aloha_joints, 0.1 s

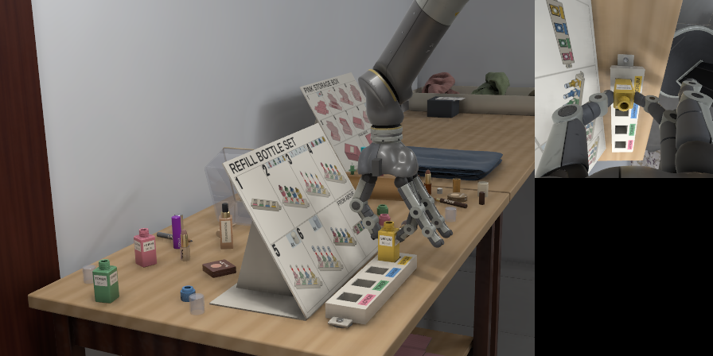R joints -72 41 -45 112 26 54 131, 463 288 89, -3 -2 -100, -78 -62 3, 27, tips 0 -27 175, 30 103 173, 0 23 177, -30 103 173. Torso joints 747. Base. Camera -742 1060 543, 89 -38 -24, -40 -91 -3
[-1.249, 0.723, -0.783, 1.947, 0.453, 0.942, 2.284, 0.18, 0.000, -0.027, 0.175, 0.030, 0.103, 0.173, 0.000, 0.023, 0.177, -0.030, 0.103, 0.173, 0.747, 0.000, 0.000, 0.000]

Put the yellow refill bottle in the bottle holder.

[-1.243, 0.731, -0.775, 1.947, 0.465, 0.932, 2.280, 0.08, 0.000, 0.001, 0.164, 0.030, 0.108, 0.170, 0.000, -0.016, 0.157, -0.030, 0.108, 0.170, 0.747, 0.000, 0.000, 0.000]
